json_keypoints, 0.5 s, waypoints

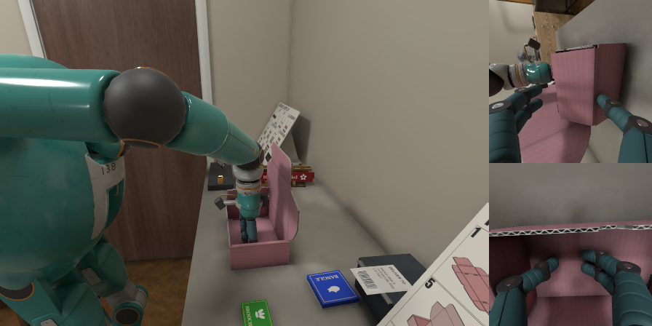R 484 -104 17, 1 -1 -100, -3 100 -1, 32, tips 0 -26 143, 12 23 144, -12 23 144. L 497 39 106, 8 -91 -41, 11 41 -90, 83, tips 0 50 145, 12 -50 147, -12 -50 147. Base. Camera 430 -646 425, 8 94 -33, 100 -9 -2
{"right": {"points": [482.9, -103.2, 137.3, 484.6, -129.9, 17.5, 482.8, -77.9, 17.2], "thumb": [0.0, -26.1, 143.5], "index": [11.5, 23.2, 144.2], "middle": [-11.5, 22.9, 144.4]}, "left": {"points": [487.2, 147.9, 155.0, 502.6, 60.1, 59.7, 490.8, 17.5, 152.4], "thumb": [0.0, 49.5, 145.5], "index": [11.5, -50.2, 146.9], "middle": [-11.5, -50.4, 146.7]}, "base": [0.0, 0.0, 0.000]}

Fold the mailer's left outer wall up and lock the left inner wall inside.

{"right": {"points": [482.0, -105.1, 122.4, 482.9, -136.0, 2.5, 480.8, -74.5, 2.4], "thumb": [0.0, -30.1, 145.5], "index": [11.5, 29.1, 146.2], "middle": [-11.5, 28.6, 146.4]}, "left": {"points": [489.8, 147.5, 140.2, 504.1, 56.2, 52.3, 494.3, 20.4, 130.4], "thumb": [0.0, 50.5, 145.5], "index": [11.5, -30.4, 146.9], "middle": [-11.5, -30.1, 146.7]}, "base": [0.0, -0.1, 0.000]}
